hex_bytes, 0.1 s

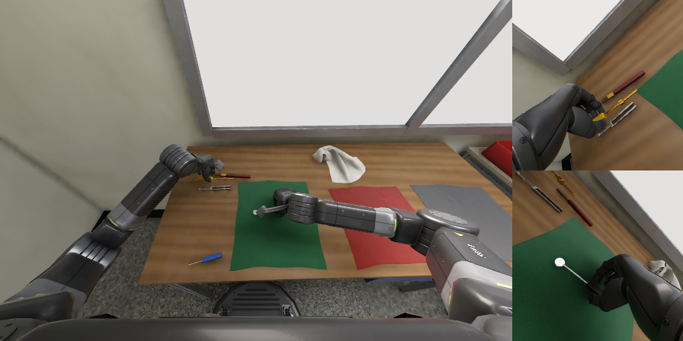R 87 587 314, 0 100 0, -16 0 99, 26, tips 15 26 125, 21 67 125, 4 67 125, -13 67 122, -27 70 109. L -180 522 419, 0 100 0, -11 0 -99, 9, tips 15 -32 125, 22 -57 126, 4 -56 125, -12 -54 122, -27 -53 109. Base. Head 0 49. Camera 1445, 0 76 65, 100 0 0

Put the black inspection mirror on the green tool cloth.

8027FE7A5800800800BB7800800800800800800800800800800800800800800800800800800800800800FFF800800800800800800800800800800800800800800800800800800800800
